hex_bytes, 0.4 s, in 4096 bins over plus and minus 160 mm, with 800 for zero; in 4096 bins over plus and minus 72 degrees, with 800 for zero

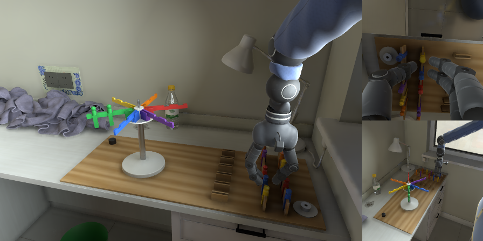R 240 447 594, 0 100 0, -97 0 26, 24, tips 0 -24 177, 15 23 178, -15 22 178. Base. Camera 558, -1 41 91, 100 1 0

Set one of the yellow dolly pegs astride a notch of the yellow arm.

7FD7F994E80D808801D86800800800800800800800800800800800800
